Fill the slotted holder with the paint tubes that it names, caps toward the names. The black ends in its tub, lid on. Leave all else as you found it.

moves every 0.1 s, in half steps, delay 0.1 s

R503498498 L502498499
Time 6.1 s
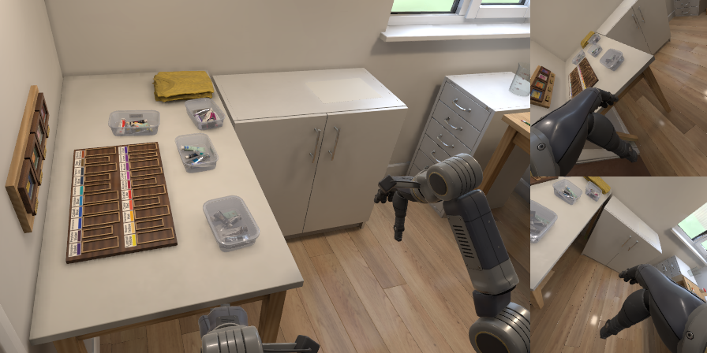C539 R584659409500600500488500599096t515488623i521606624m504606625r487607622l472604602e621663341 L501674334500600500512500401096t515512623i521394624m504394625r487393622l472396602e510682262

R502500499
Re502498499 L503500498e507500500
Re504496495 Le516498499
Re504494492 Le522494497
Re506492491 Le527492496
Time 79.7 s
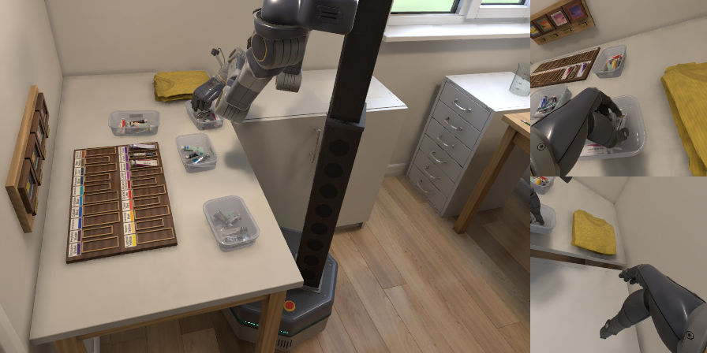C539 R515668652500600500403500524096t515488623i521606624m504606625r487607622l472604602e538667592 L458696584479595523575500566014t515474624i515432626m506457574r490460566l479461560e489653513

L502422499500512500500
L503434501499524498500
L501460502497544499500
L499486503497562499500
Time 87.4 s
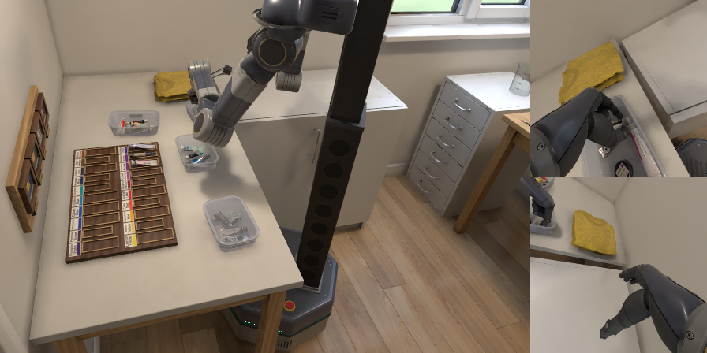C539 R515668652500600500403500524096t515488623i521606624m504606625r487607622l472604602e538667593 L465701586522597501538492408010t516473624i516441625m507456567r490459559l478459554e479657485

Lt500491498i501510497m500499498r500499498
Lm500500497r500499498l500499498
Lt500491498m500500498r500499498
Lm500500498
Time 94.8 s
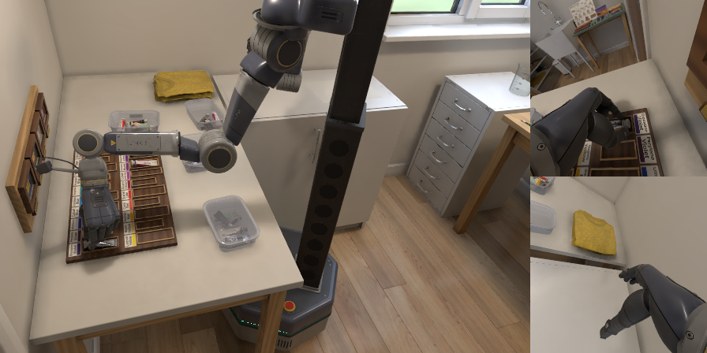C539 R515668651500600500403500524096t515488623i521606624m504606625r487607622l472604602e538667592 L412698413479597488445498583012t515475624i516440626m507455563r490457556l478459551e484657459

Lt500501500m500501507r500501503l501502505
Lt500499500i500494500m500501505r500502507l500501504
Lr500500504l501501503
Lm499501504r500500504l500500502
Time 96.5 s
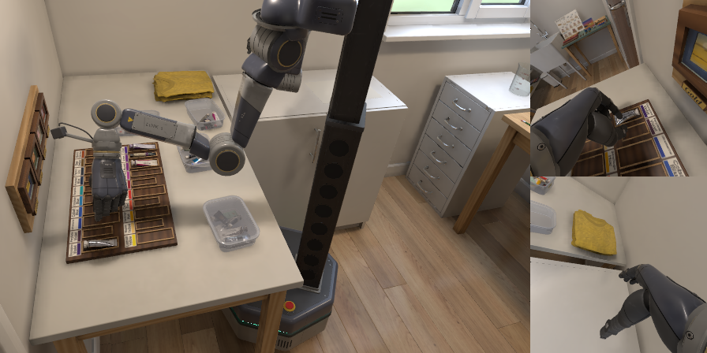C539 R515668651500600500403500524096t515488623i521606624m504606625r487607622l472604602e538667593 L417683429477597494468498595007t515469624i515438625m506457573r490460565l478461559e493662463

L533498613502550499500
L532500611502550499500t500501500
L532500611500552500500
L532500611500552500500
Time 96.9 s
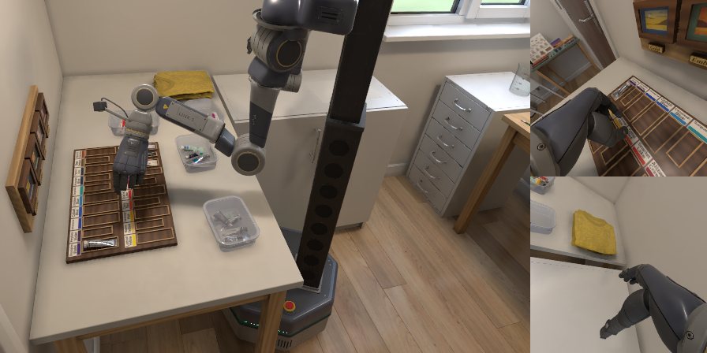C539 R515668651500600500403500524096t515488623i521606624m504606625r487607622l472604602e538667593 L424683455477597503507499600009t515470624i515436625m506457574r490460566l478461559e508667471

L533500610500550500500
L532500609499550498500
L531500610499550498500
L529500611502552499500
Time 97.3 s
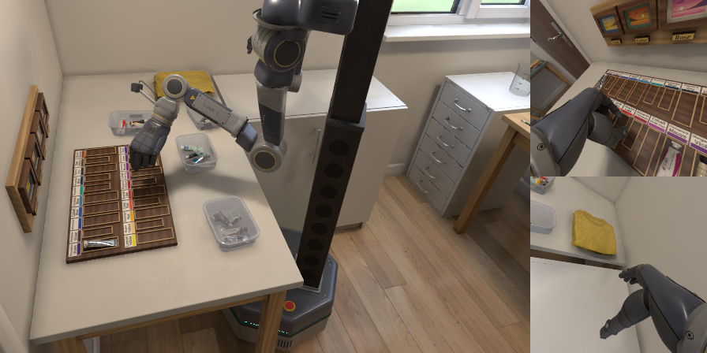C539 R515668651500600500403500524096t515488623i521606624m504606625r487607622l472604602e538667593 L431683480480597510544500590009t515470624i515436625m506457574r490460566l478461559e520668476

L531500610502552499500
L531500610500550500500
L532500611500550500500
L532500611500552500500
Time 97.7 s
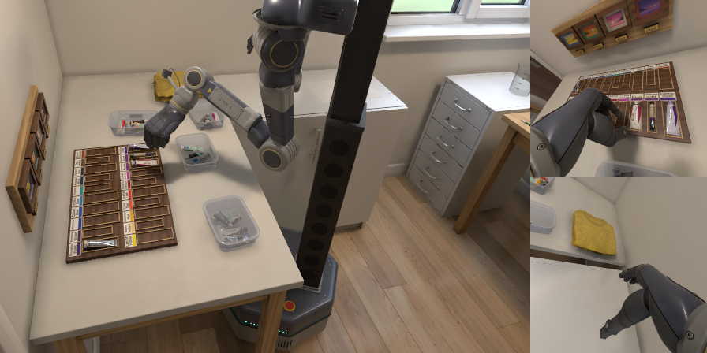C539 R515668651500600500403500524096t515488623i521606624m504606625r487607622l472604602e538667593 L437683505486598517575499566009t515470624i515436625m506457574r490460566l478461559e526667477

L531498610502552499500
L531498610502550499500
L529498611501550502500
L530500612501552502500
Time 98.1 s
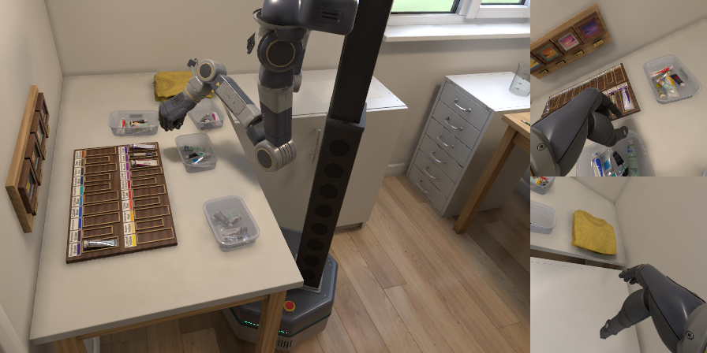C539 R515668652500600500403500524096t515488623i521606624m504606625r487607622l472604602e538667593 L443683526493598520593499537009t515470624i515436625m506457574r490460566l478461559e523667475

L532500611500552500500e427498492
L532498611500552500500
L530500608500550500500
L531500610502550499500
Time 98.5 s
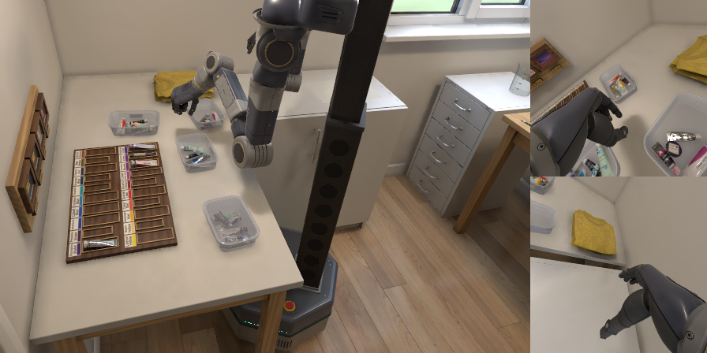C539 R515668652500600500403500524096t515488623i521606624m504606625r487607622l472604602e538667592 L451683555501598520600500494009t515471624i515436625m506457574r490460566l478461559e501666475

L528508602502546499500
L523516588503540501500
L516516559503528501500
L509510528502514499500
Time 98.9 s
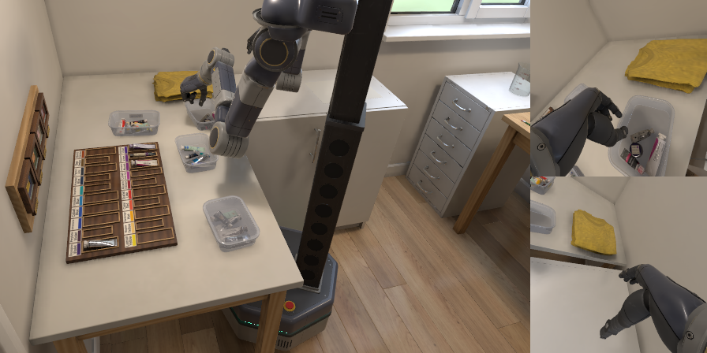C539 R515668652500600500403500524096t515488623i521606624m504606625r487607622l472604602e538667592 L456686573507598519594500467009t515471624i515436625m506457574r490460566l478461559e490663479

L503504508
hold
L501500497501500502500
hold
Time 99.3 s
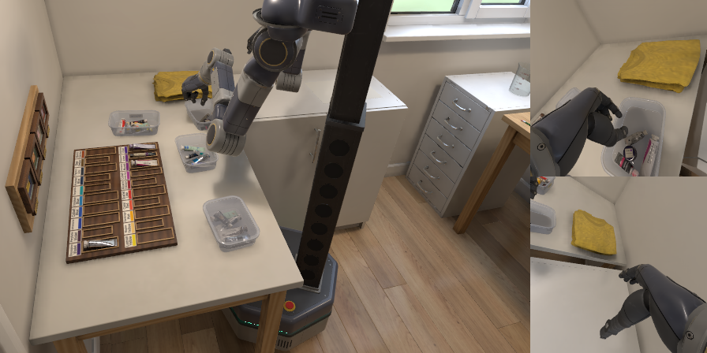C539 R515668651500600500403500524096t515488623i521606624m504606625r487607622l472604602e538667592 L457687575508598519593500463009t515471624i515436625m506457574r490460566l478461559e488662481

hold
L501498497
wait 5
L501500497
hold
hold
L502498496
L503498498
L511502502
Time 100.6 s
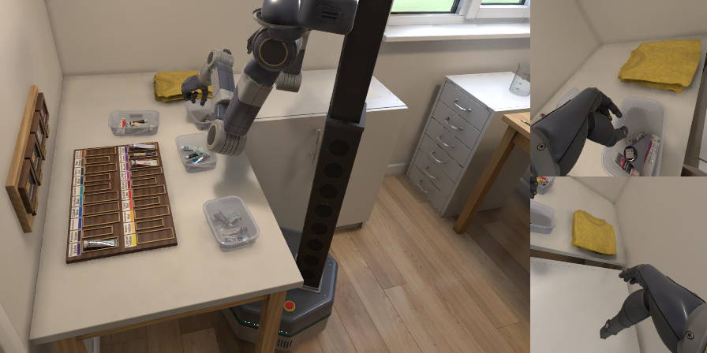C539 R515668652500600500403500524096t515488623i521606624m504606625r487607622l472604602e538667592 L457687575508598519593500463009t515471624i515436625m506457574r490460566l478461559e489662480

L519506507
L532518512
L539530515
L529542511
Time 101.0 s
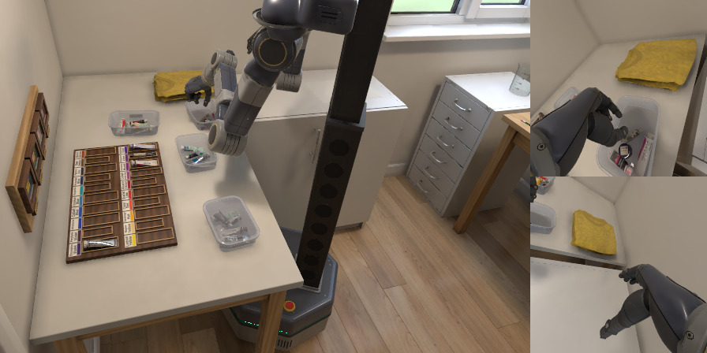C539 R515668652500600500403500524096t515488623i521606624m504606625r487607622l472604602e538667592 L461689577508598519593500463009t515471624i515436625m506457574r490460566l478461559e489663481

L512546504e508504494
L503544498
L501536497
L501522497
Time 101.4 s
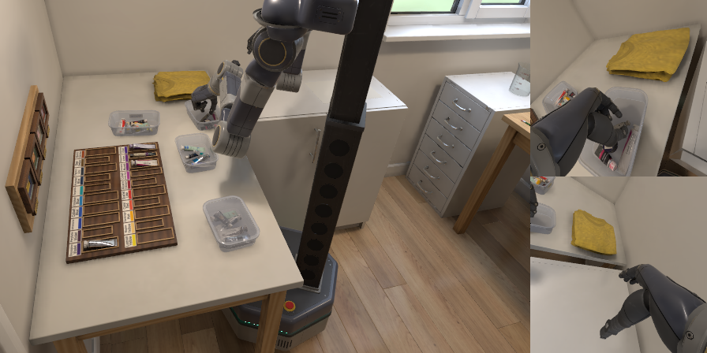C539 R515668652500600500403500524096t515488623i521606624m504606625r487607622l472604602e538667592 L464700578508598519593500463009t515470624i515436625m506457574r490460566l478461559e493664480

L502510499
hold
hold
Lt500496500i500504500
